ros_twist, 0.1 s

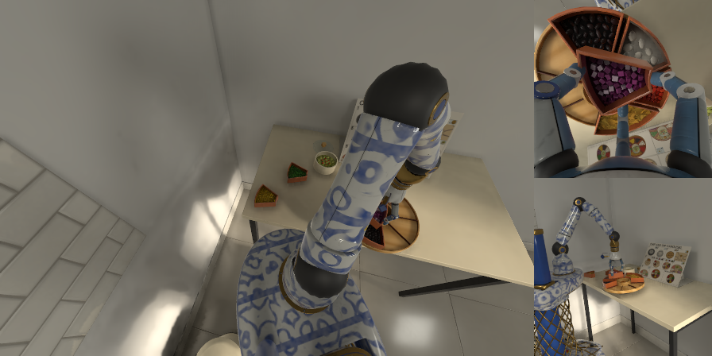R 221 -330 129, 1 7 -100, 100 9 2, 81, tips 0 -65 147, 39 27 147, -28 16 147. Base. Camera 10 131 775, 55 -16 -82, -27 -96 0

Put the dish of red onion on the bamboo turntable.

twist: {linear: {x: -0.144, y: -0.254, z: -0.004}, angular: {x: -0.02, y: -0.02, z: -0.26}}
gripper: {position: 0.066}
thumb: {thumb_x: 0.000, thumb_y: 0.000, thumb_z: 0.000}
index: {index_x: 0.000, index_y: 0.000, index_z: 0.000}
middle: {middle_x: 0.000, middle_y: 0.000, middle_z: 0.000}
cmd_vel: {linear: {x: 0.000, y: 0.000}, angular: {z: 0.00}}
